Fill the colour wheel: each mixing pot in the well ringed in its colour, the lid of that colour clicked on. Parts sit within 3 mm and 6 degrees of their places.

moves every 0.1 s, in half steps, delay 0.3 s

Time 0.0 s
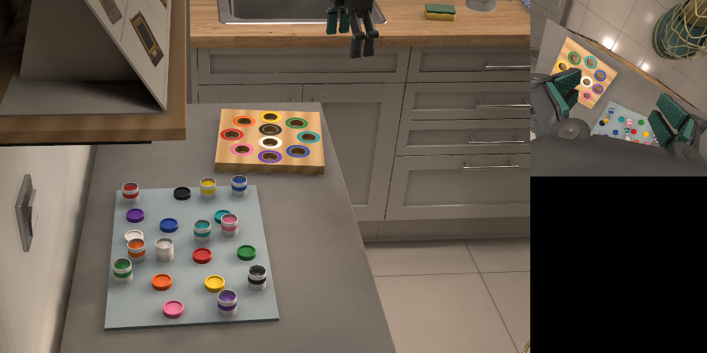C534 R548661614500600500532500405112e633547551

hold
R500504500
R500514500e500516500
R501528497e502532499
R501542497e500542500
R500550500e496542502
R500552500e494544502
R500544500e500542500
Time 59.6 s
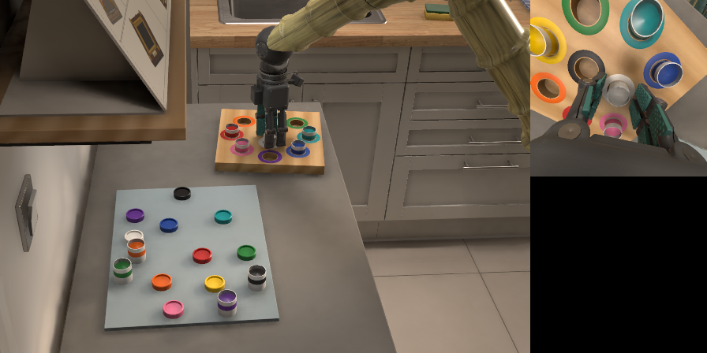C534 R509728634500600500532500405050e582603567

R462470436500494500500e496498454
R449482417500492500500e487506445
R445492412500492500500
R444498411500492500500
R444498411500492500500
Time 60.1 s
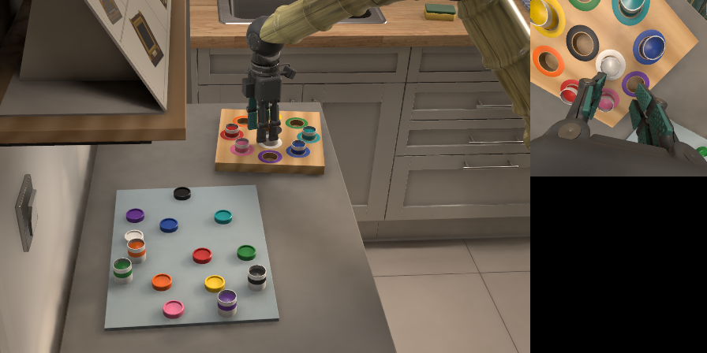C534 R501720621500600500536500407050e582601557

R445500408500490500500e482516453
R445498408498490501500e482518453
R445500408498492501500
R444498409500492500500
R444500409500490500500
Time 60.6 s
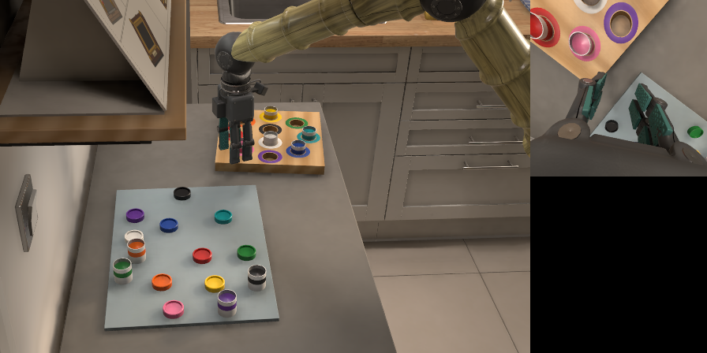C534 R486720597500600501544500410050e577606544

R444500409499490503500
R444500411499492503500e481528460
R444498409498492501500e478532459
R445500408498492501500e478532464
R444500409498492501500
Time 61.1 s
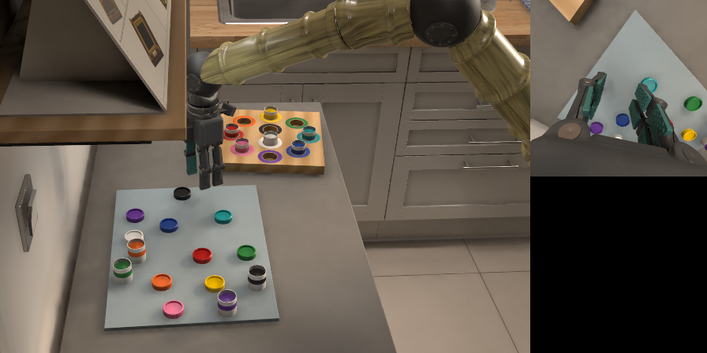C534 R470720572500600501551501414050e572612533

R444500409500492500500
R444500409500490500500
R449500415499492503500
R454500422499492503500e478538475
R461504434498494501500e477540477
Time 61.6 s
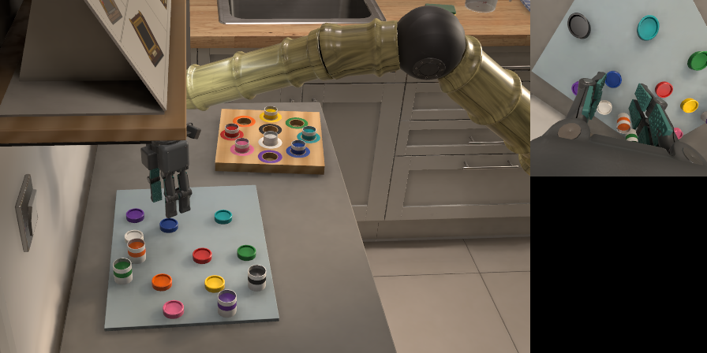C534 R455720547501600501558500419050e565623523

R466508447498496501500
R476510465500496500500
R485510476
R494508485
R498506494
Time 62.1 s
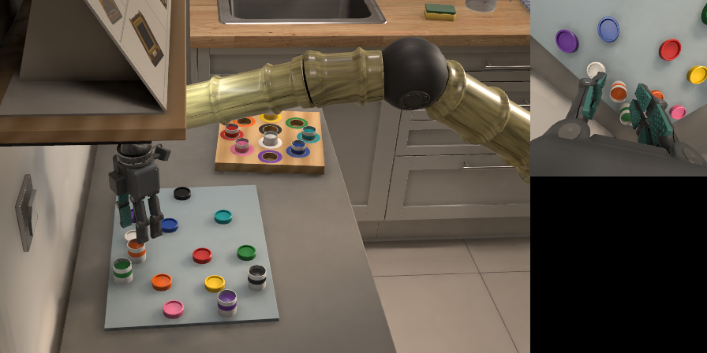C534 R444722531501600501562500422050e560632518

hold
hold
hold
hold
hold
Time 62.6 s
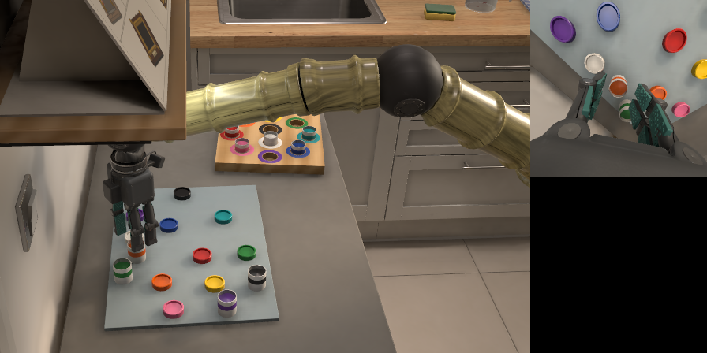C534 R443723529500600501562500422050e559634518

hold
hold
R502500499
hold
R500500500
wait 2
R500510500
R501520502
R501528502
R500526500
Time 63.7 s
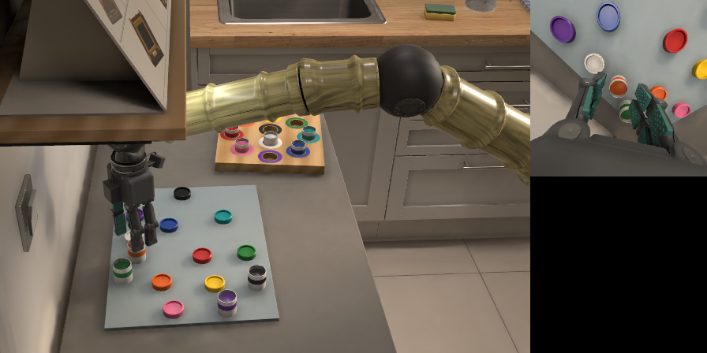C534 R443725530500600501562500422050e558634518

R500520500
R500514500
R502508499
hold
hold
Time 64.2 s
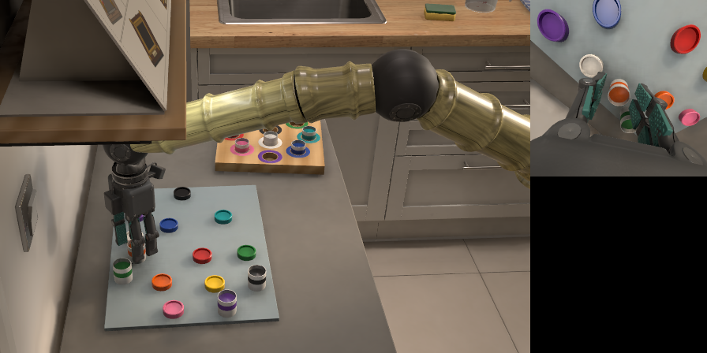C534 R443730530500600500562500422050e557636518

R500498500500500500460
R500498500500500500460
R500500500500500500460
R500500500500500500468
hold
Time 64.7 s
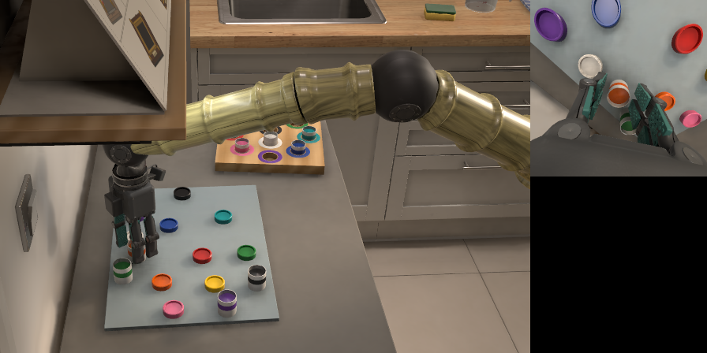C534 R443730530500600500562500422031e557636518

hold
R500482500
R501462502
R506442508
R512434523e519468509
R521446554e521462519
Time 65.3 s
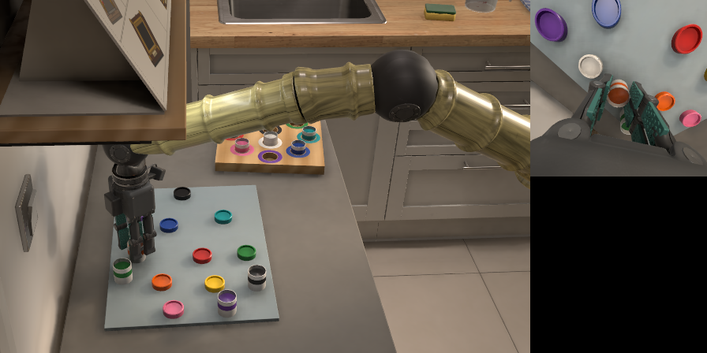C534 R443727530500600500562500422031e558635519

R531468582e520458533
R538486599500500500500e520458542
R539494601e519462544
R538498599e514468544
R538498599e513472545
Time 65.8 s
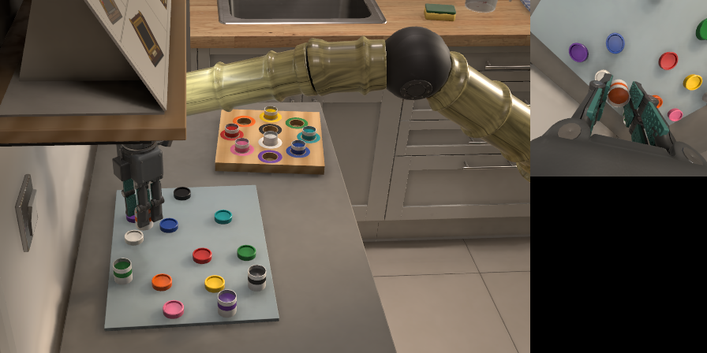C534 R449716544500600500563500422031e563624525

R539498601e513472547
R539498601e512476549
R540498598e512478549
R541500600e511480552
R538498599e511482552
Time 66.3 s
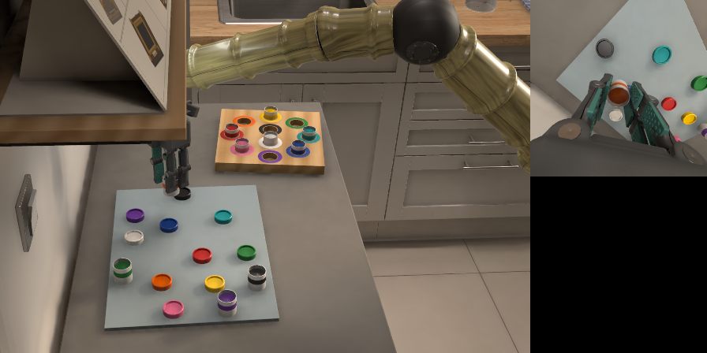C534 R459716571500600500563500422031e567616538

R538498599e510486554
R538498599e511486556
R541498600e511488556
R539498601e511490556
R540500598e511494556
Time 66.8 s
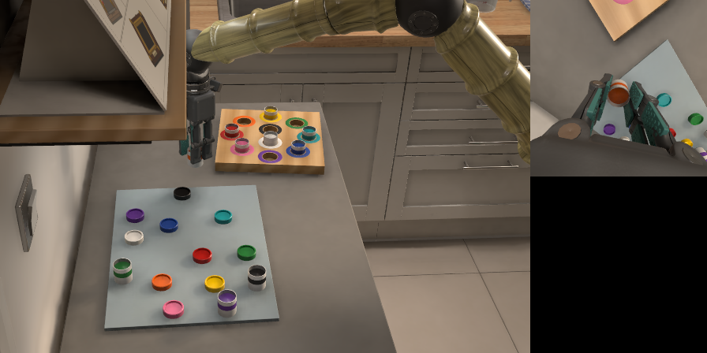C534 R469716598500600500563500422031e571611554

R538498599e512496558
R538498599e512498558
R538498599e510498559
R537498597e512500558
R537498591e511502556
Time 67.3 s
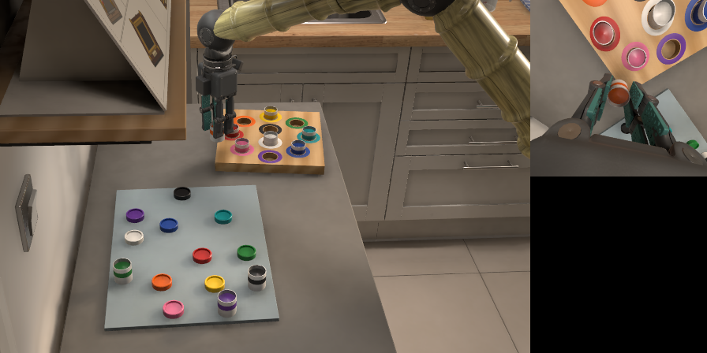C534 R481716628500600500563500422031e574610570

R534500585e509506553
R528502571e507506543
R524506555e504508535
R516508539e502506525
R511510526e499506518
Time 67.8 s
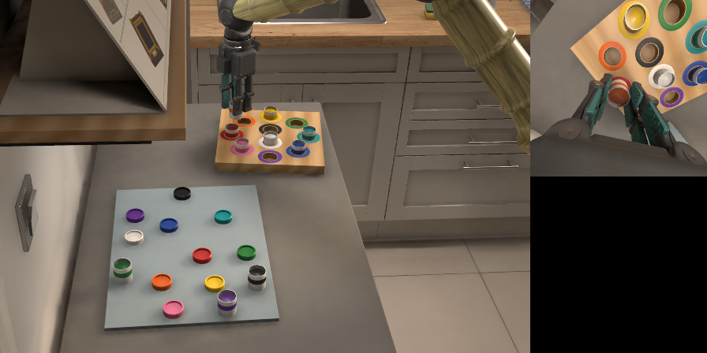C534 R489716651500600500562500422031e577610585

R505508513500500500500e498504510
R503506503
R502502499
hold
hold
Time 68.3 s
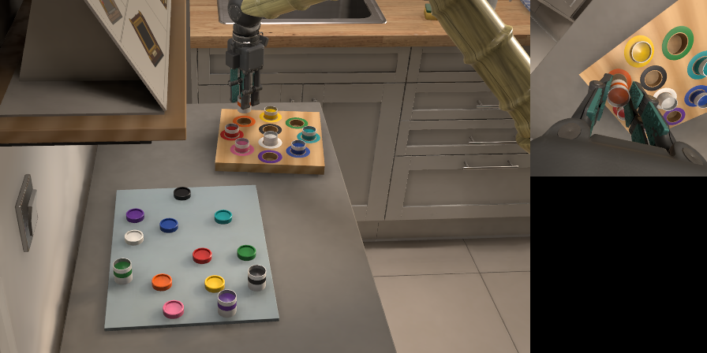C534 R493719659500600500563500422031e578612589

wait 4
R501496497
hold
R501498497
hold
hold
R502510499
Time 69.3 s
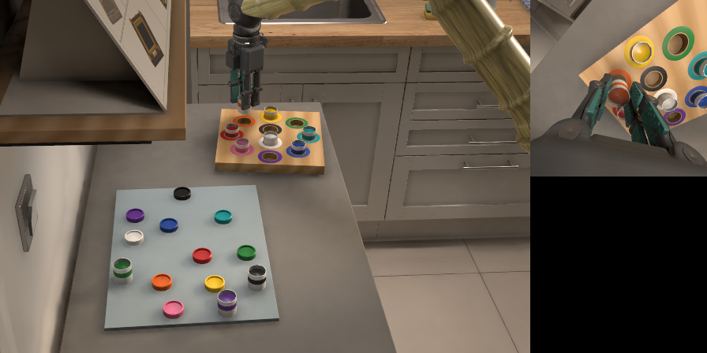C534 R493719659500600500563500422031e578611589

R502522499
R500530500
R499528498
R499522498
R501516497
R502516499
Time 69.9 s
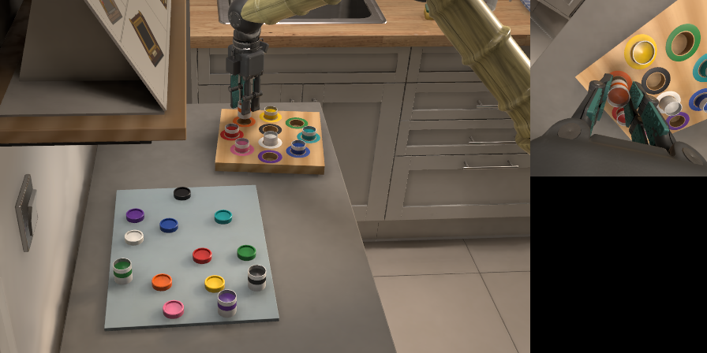C534 R493725659500600500563500422031e576614590

R502516499
R502514499
R501510497
hold
hold
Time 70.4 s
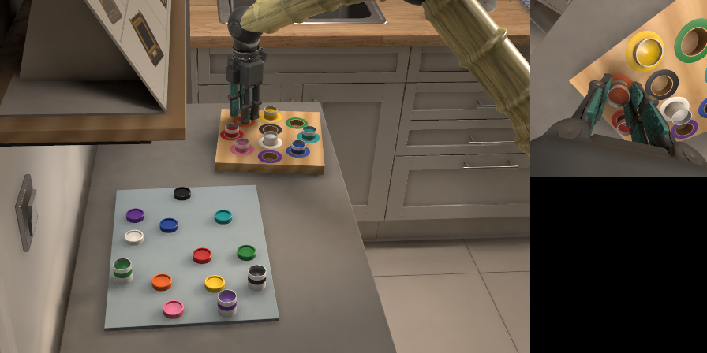C534 R493729659500600500563500422031e575615591

hold
R502498499500500500519
R502496499
R500492500
R501484497
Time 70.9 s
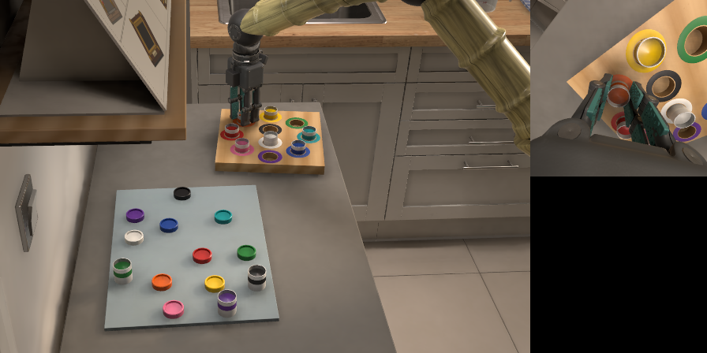C534 R493730659500600500563500422032e575615591

R502470490
R501458478e511480474
R503458451e512474456
R505468424e517468443
R507480405e516466435
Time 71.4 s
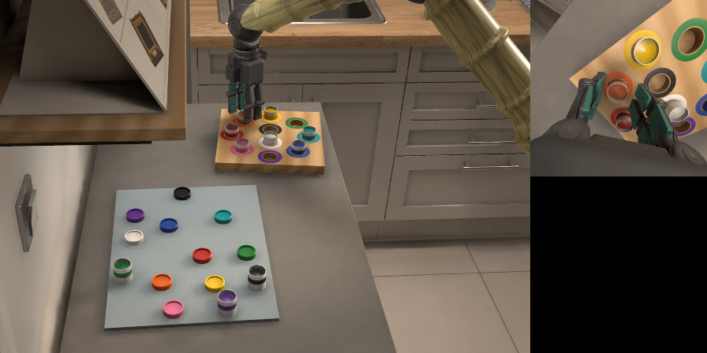C534 R493725657500600500563500422050e576613589

R508490397e516470430
R508496392e515474428
R508498392e516476430
R508498392e516478430
R508498392e516482430
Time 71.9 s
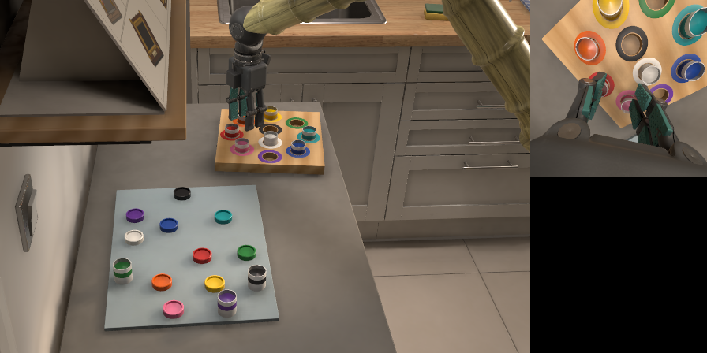C534 R495720629500600501563501422050e581604571

R507498390e517484432
R506498393e519486433
R507498395e519488433
R509500394e519490433
R508498392e520492435
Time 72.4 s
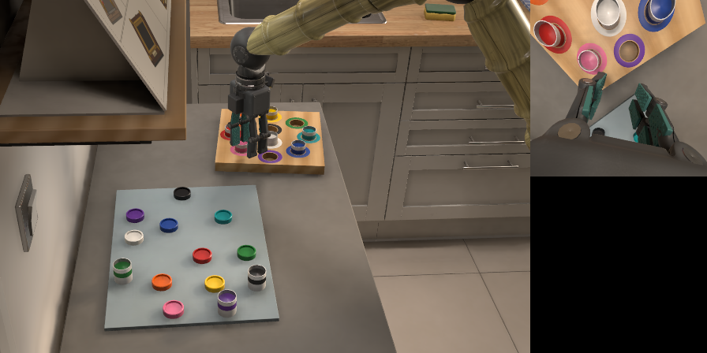C534 R496720600500600501563501422050e585599551

R508498392e522494434
R507498395e522496434
R506500393e523498436
R508500392e523500438
R507498395e523502438
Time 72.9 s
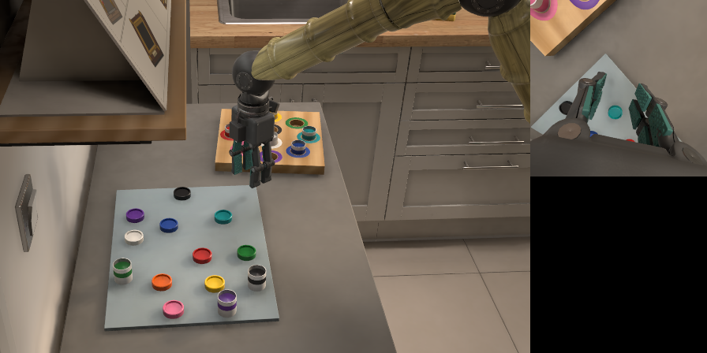C534 R498720571500600501563501422050e591597532

R507498395e523504438
R508500392e526506439
R508500392e525508441
R507498395e526508443
R508500401e522502465
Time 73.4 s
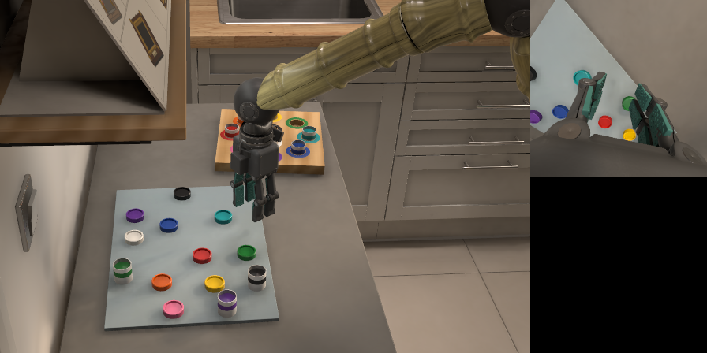C534 R500720545500600501563501422050e597598514

R506500408e516494491
R505502424e508488514
R503506440e503492512
R503510457
R503510471
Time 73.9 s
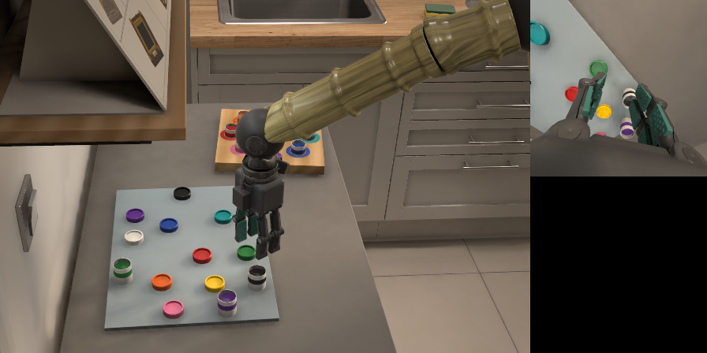C534 R502720519500600501563501422050e602598506

R502508484
R500506496
R500504500
hold
hold
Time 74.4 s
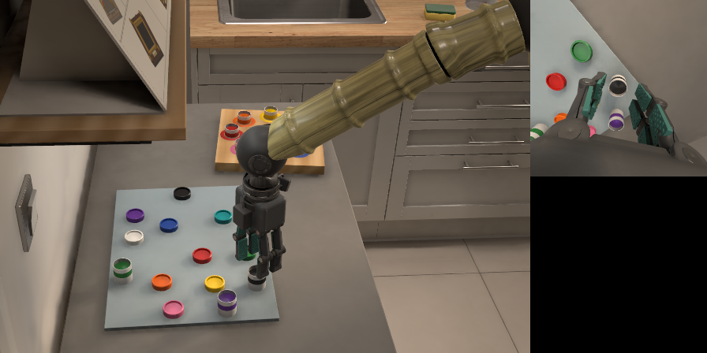C534 R502723512500600500563500422050e602599505

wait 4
R500500500
hold
hold
R500512500
R501524502
R500528500
R500526500
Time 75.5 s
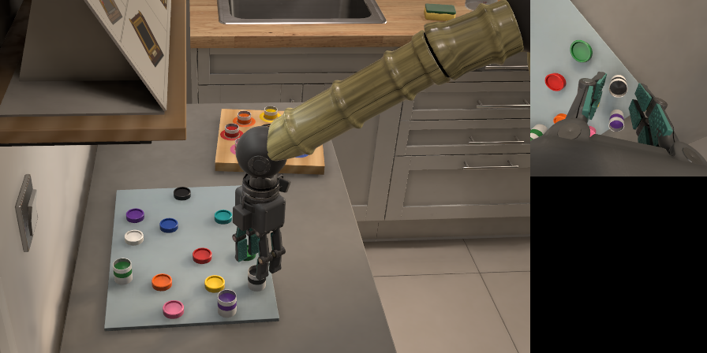C534 R502724512500600500563500422050e601599505

R500522500
R500516500
R500508500
hold
R500498500500500500460
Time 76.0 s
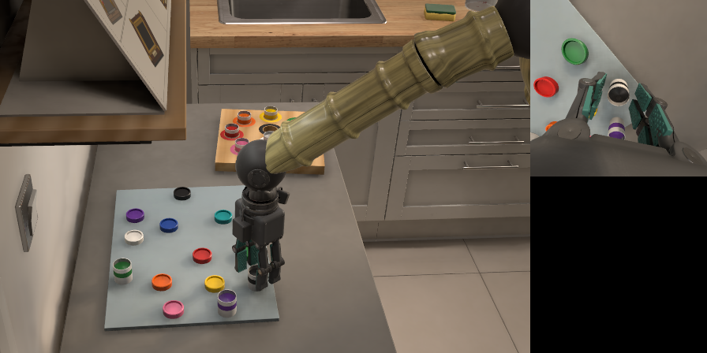C534 R502731512500600500563500422050e598601505

R500500500500500500460
R500500500500500500460
R502500499500500500466
hold
hold
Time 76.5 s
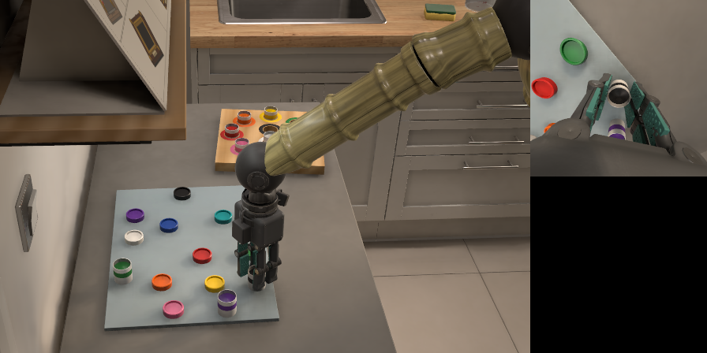C534 R502731512500600500563500422031e598601506

R500500500
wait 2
R500482500
R501462502
R502442510e528482503
R502436525500498500500e529478512
R502448556500496500500e518476536
R504468590500494500500e505476557
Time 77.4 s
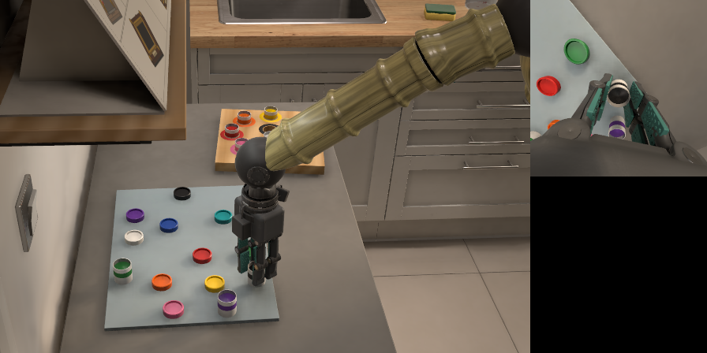C534 R502724513500600500563500422031e601599506

R504486607500492500500e496478567
R506496606500492500500e491482565
R507498603502492499500
R505498604502492499500
R506500606502492499500
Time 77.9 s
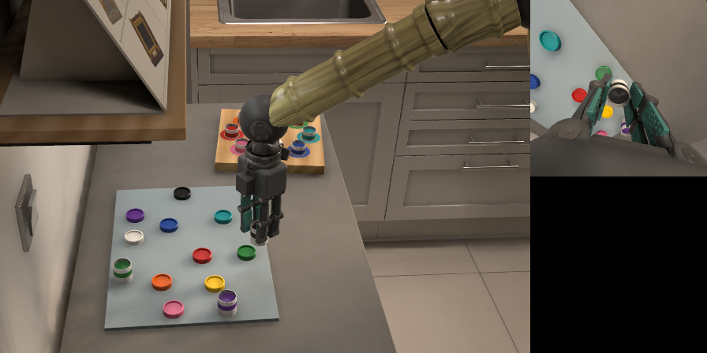C534 R503716533500600500567500425031e603593521

R506500606500492500500e491494565
R505500604500492500500
R505498604502492499500
R506500606503492501500
R506500606503494501500
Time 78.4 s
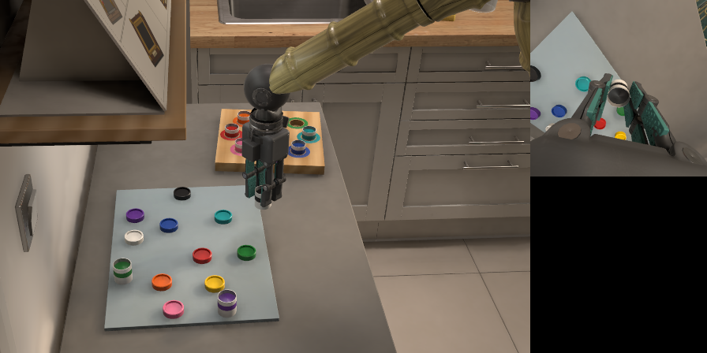C534 R504716562500600499572500431031e601590540

R505498604500494500500e493502566
R504498607500492500500
R504500607502492499500
R506500606502492499500
R505498604503492501500
